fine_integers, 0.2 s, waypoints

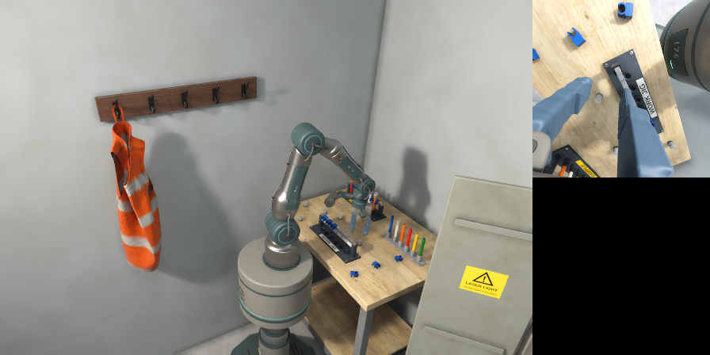R 390 8 137, -9 0 -100, -85 52 7, 47. Base. Camera -415 -1244 1218, 25 84 -49, 96 -29 0
38998,847,13662,14949,-26764,-617,4659,0,0,0

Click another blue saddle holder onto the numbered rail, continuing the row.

40934,-2863,12839,9935,-28883,-348,4659,4,10,-1
